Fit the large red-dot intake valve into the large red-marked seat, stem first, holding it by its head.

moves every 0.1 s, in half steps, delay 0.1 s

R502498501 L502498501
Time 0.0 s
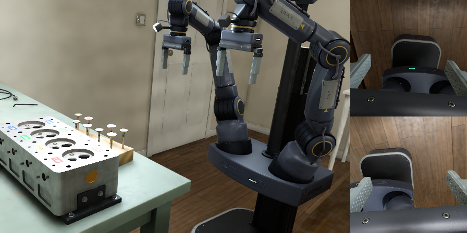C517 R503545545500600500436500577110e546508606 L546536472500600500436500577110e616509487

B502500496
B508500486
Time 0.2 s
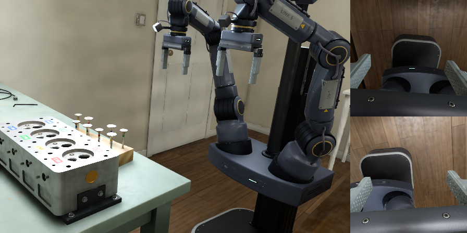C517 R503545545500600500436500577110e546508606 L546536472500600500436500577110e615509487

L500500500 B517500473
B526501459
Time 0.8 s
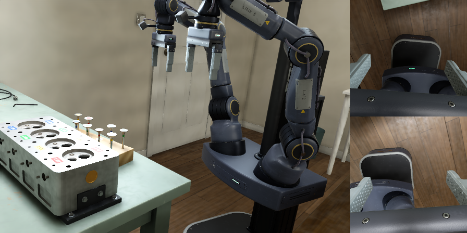C517 R487545557500600500454500589110e542508608 L513536477500600500454500589110e584509477

B547499423
B548499422
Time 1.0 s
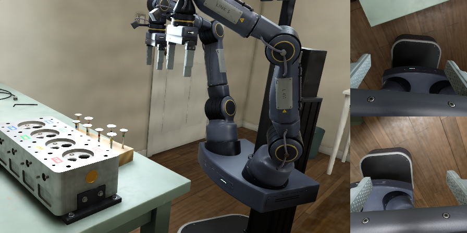C517 R479545565500600500464500593110e540508610 L497536483500600500464500593110e568509474

B546499426
B542499432
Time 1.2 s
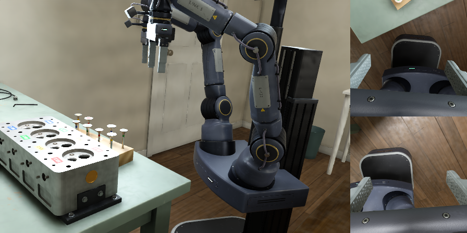C517 R473545574500600500475500597110e538508611 L481536490500600500475500597110e551509474

B537500440
B530500452
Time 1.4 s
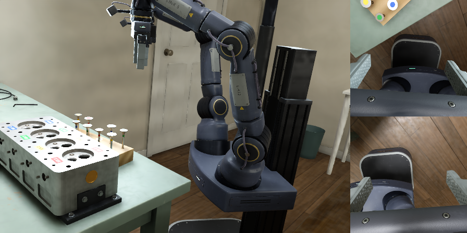C517 R469545581500600500483500599110e537508613 L469536497500600500483500599110e538509475

B522500464
B513500479
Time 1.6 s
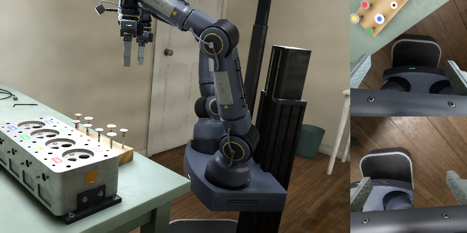C517 R466545586500600500489500599110e537508614 L462536502500600500489500599110e529509476

R504498499
hold
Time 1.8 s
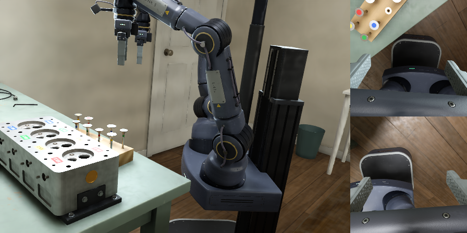C517 R466545588500600500491500600110e536508614 L460536503500600500491500600110e526509476

hold
hold
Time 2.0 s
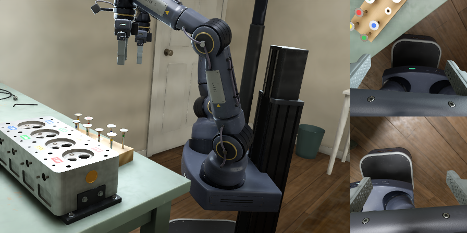C517 R466545587500600500491500600110e536508614 L461536503500600500491500600110e527509476

L490514494500510500490
L481528488500522500475
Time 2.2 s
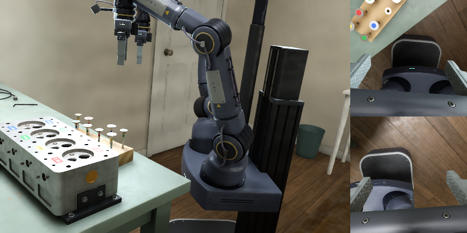C517 R466545587500600500491500600110e536508614 L460537503500600500493500600110e526509476

L471540485500532500500
L467546486500536500461
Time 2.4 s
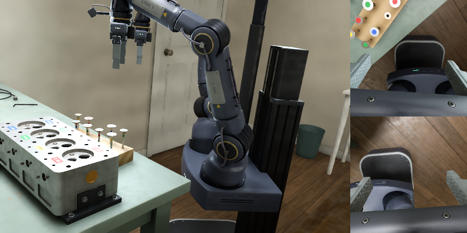C517 R466545587500600500491500600110e536508614 L457541501500600500504500600108e525510475

L467548486500538500500
L467548484500538500464
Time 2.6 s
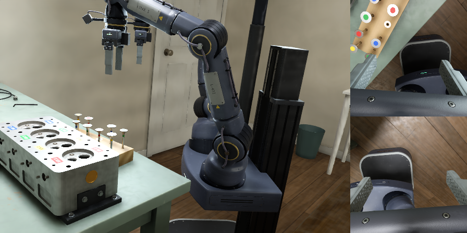C517 R466545587500600500491500600110e536508614 L453546500501600500518500598079e523511474

L467550484500538502500
L467550486500536502478
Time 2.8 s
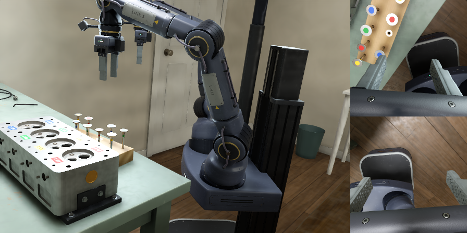C517 R465545587500600500490500600110e536508614 L449552498500600500531500595057e521512473

L469550485500538500500
L469552485500538500495
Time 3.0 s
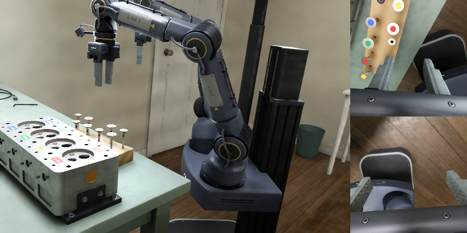C517 R466545587500600500490500600110e536508614 L446557496501600500544500590042e519513472

L471552485500536502500
L474552486500536502500
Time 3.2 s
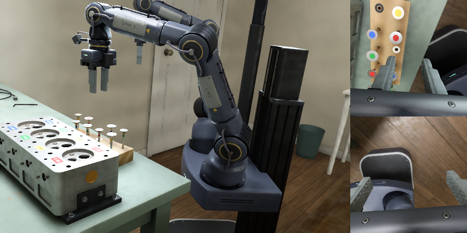C517 R466545587500600500490500600110e536508614 L443563495500600500556500583038e517514471

L479544489500528500500
L486534493500518500500
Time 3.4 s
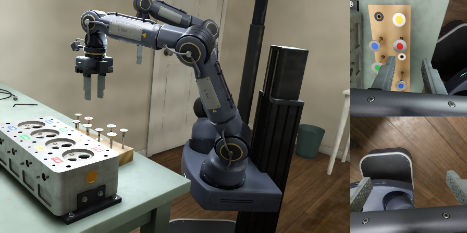C517 R466545587500600500490500600110e536508614 L440568494500600500565500576038e514516471

L493520496500510500500
hold
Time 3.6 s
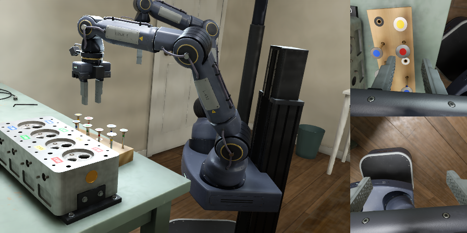C517 R466545587500600500490500600110e536508614 L439570493501600500568499573038e514516470

hold
hold
hold
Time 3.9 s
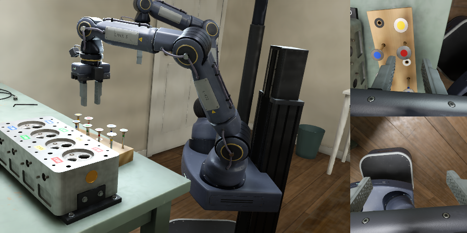C517 R466545587500600500490500600110e536508614 L439570493500600500568500573038e513516470

hold
L504496501
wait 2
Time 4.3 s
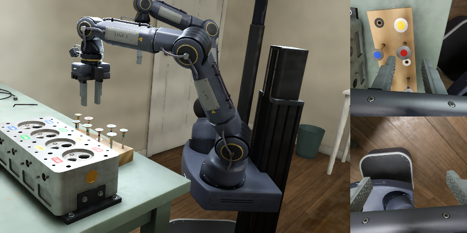C517 R466545587500600500490500600110e536508614 L439570493500600500568500573038e514516470

hold
L497510497
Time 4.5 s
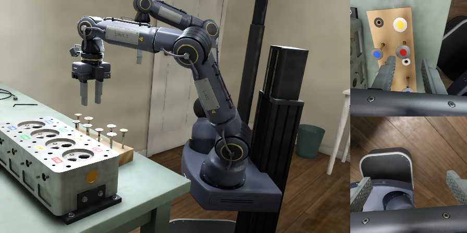C517 R466545587500600500490500600110e536508614 L439570493500600500568500573038e514516470

L495520495
L492532494
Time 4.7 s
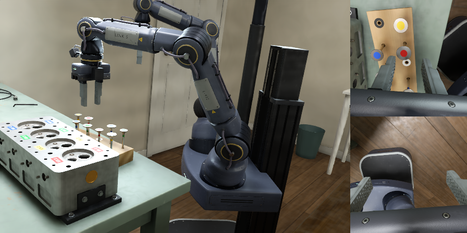C517 R466545587500600500490500600110e536508614 L438572493501600500568500573038e513517470

L492536494
L497536495
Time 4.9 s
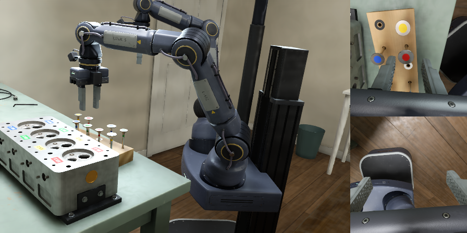C517 R466545587500600500490500600110e536508614 L437576492501600500568500573038e512517470

L500534498
L500524500
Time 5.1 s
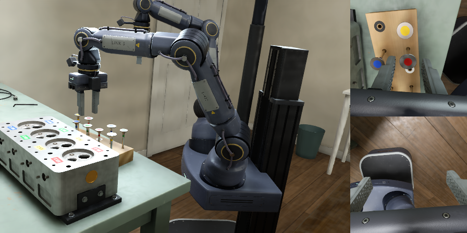C517 R466545587500600500490500600110e536508614 L437580492501600500568500573038e512518469

L502516500
L502508500
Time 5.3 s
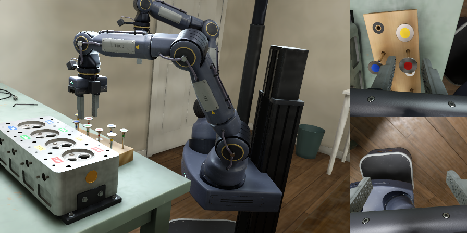C517 R466545587500600500490500600110e536508614 L437582492501600500568500573038e512518469

hold
hold
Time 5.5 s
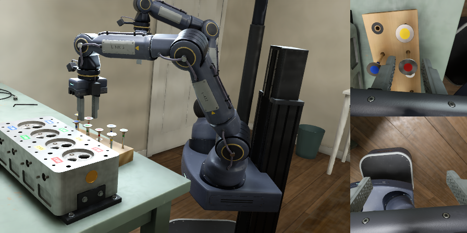C517 R466545587500600500490500600110e536508614 L437582492500600500568500573038e512518469

L502498500500500502462
hold
hold
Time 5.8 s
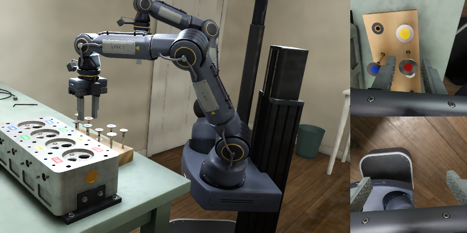C517 R466545587500600500490500600110e536508614 L437582492500600500568500573028e512518469

hold
hold
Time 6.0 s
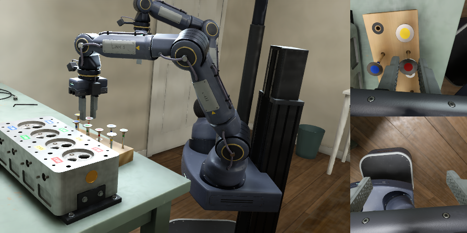C517 R466545587500600500490500600110e536508614 L437582492500600500568500573027e512518469

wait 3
L502480500
L502458500
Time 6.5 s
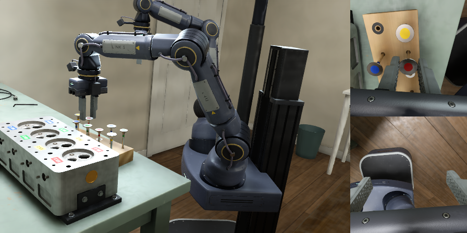C517 R466545587500600500490500600110e536508614 L437581492500600500568500573027e512518469

L502434500500496500500
L502422500500492500500
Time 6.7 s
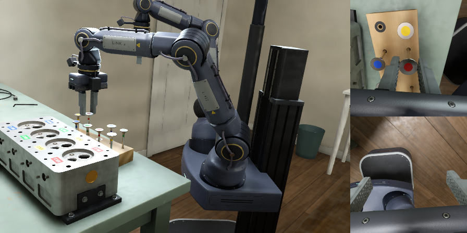C517 R466545587500600500490500600110e536508614 L437575492500600500567500574027e513517470

L502420500500480500500
L503424497500468500500
